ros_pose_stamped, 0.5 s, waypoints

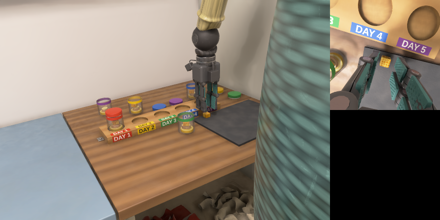R 678 -332 59, 1 0 -100, -15 -99 0, 31. Base. Camera 16 326 447, 74 -54 -40, -61 -79 -8
pose: {position: {x: 0.6777, y: -0.3317, z: 0.0585}, orientation: {x: -0.997, y: 0.074, z: -0.003, w: 0.001}}
gripper: {position: 0.0309}
base: {forward: 0.0000, left: 0.0000, turn_left: 0.000}

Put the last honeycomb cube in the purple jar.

pose: {position: {x: 0.6778, y: -0.3335, z: 0.0291}, orientation: {x: -0.997, y: 0.074, z: -0.002, w: -0.002}}
gripper: {position: 0.0282}
base: {forward: 0.0001, left: 0.0000, turn_left: 0.000}
